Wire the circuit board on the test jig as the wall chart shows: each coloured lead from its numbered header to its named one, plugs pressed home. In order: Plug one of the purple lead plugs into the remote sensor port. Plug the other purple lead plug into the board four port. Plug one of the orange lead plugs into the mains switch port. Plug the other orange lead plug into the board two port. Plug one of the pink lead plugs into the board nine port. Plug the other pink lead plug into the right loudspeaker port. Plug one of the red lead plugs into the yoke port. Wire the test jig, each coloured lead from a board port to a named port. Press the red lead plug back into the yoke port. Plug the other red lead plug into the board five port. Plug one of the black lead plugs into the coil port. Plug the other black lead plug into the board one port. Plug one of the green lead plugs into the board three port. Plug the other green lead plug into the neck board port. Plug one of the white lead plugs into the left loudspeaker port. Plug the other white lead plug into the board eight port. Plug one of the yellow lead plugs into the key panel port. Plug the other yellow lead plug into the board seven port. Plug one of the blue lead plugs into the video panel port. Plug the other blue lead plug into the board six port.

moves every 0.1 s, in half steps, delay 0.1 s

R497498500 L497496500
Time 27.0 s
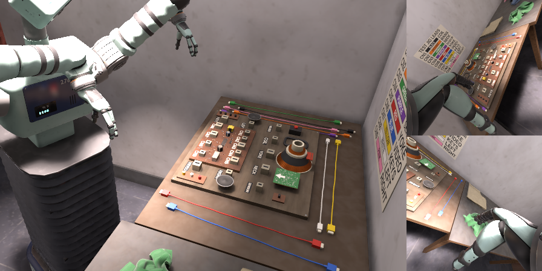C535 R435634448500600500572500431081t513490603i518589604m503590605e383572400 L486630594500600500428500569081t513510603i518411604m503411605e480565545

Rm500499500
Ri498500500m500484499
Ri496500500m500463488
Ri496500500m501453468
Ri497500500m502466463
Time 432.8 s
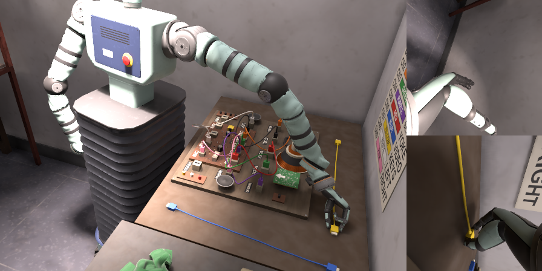C535 R608702423476570433594499465008t511526605i512557607m506536562e555611474 L387727599553466578535426443081t513510603i518411604m503410605e360656555

Rt502511496i503482494m500500497
R494504503t502514495i503480493
R494496503m500500497
R494484506t502513496i503481494m500500497
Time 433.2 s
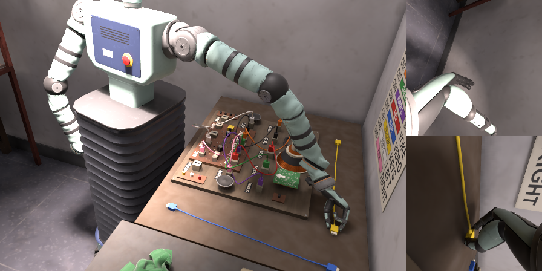C535 R608702423476570433594500465007t512526604i512555606m506536559e555611473 L387727599553466578535426443081t513510603i518411604m503410605e360656555

R491460511501502501500
R483440522503504500500t501510498i502487497m500500497
R475422535504508499500t501512497i502486496
R475412546504516499500t502515496m500500497
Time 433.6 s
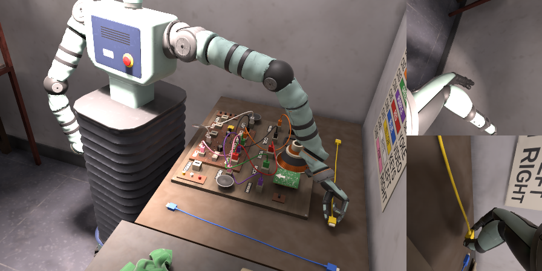C535 R605691427474572436593500463008t512524605i513554606m506537556e557595473 L387727598553466578535426443081t513510603i518411604m503410605e360656555

R478412555509530497500t502517495i503485495
R484418561514542495500t502516495m500501498
R489428563516554490500t502515495
R491438562517560489500i502484495
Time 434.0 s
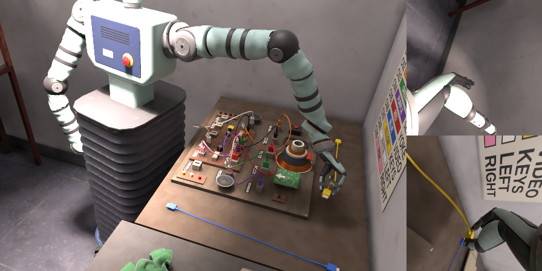C535 R601674440462579452578499437008t512525605i514554606m506537553e557577477 L387727599553466578535426443081t513510603i518411604m503410605e360656555

R493446562517562486500
R495450564514564483500
R495452566513564482500
R495454569510564482500
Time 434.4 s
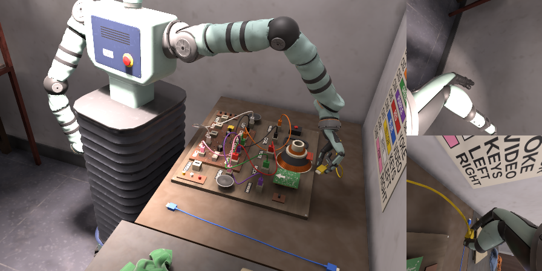C535 R600664454458589481541499409008t512525604i514554606m506538553e556571479 L387727598553466578535426443081t513510603i518411604m503410605e360656555

R493458573506562480500
R492458575505562479500
R492462575502562479500
R492466575500562480500
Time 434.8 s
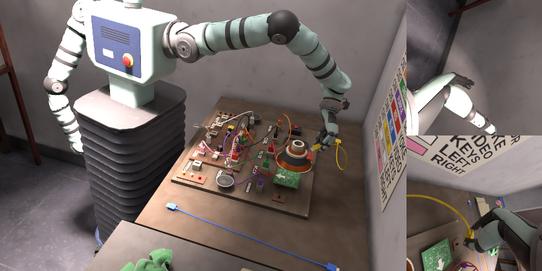C535 R599657468468595499501500400008t512525604i514554606m506538553e556568480 L387727599553466578535426443081t513510603i518411604m503410605e360656555

R490470576497564480500
R489472578495564480500
R488476582490562481500
R486480586489560483500
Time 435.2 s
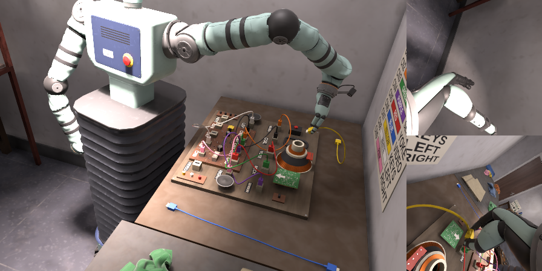C535 R597651488488599507450500413008t512525604i514554606m506538553e557569481 L387727599553466578535426443081t513510603i518411604m503410605e360656555

R485484590487558484500
R485486596486556486500
R483492600486554488500
R479498602486552491500e525550523
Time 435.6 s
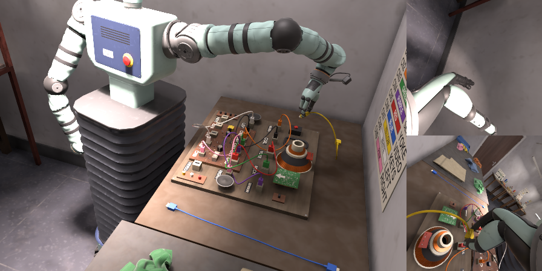C535 R595648508501600498418500442008t512525604i514554606m506538553e561578483 L387727599553466578535426443081t513510603i518411604m503410605e360656555

R475502603485548493500e528556531
R472502606485546493500e526560536
R467504604486544494500
R463506603487540498500
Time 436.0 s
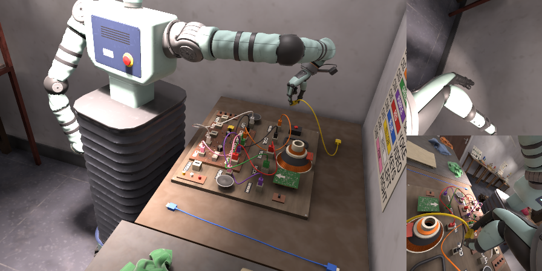C535 R590649527504599487404500471008t512525604i514554606m506538553e565587488 L387727599553466578535426443081t513510603i518411604m503410605e360656555

R458504603487538498500t503515495
R453500601487536498500
R449496597489534500500
R445494595492532500500
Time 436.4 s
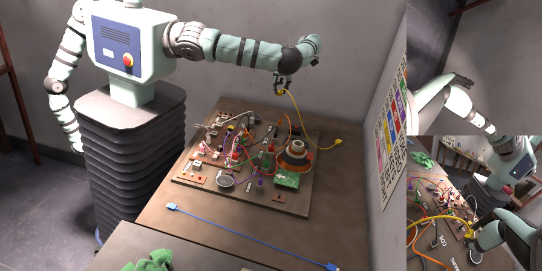C535 R579650552500597475400500502008t513525604i514554606m506538553e570602502 L387727599553466578535426443081t513510603i518411604m503410605e360656555

R439492593490532501500
R434488590490532501500
R428492584491530503500e488566554
R421500574491526503500e482572551
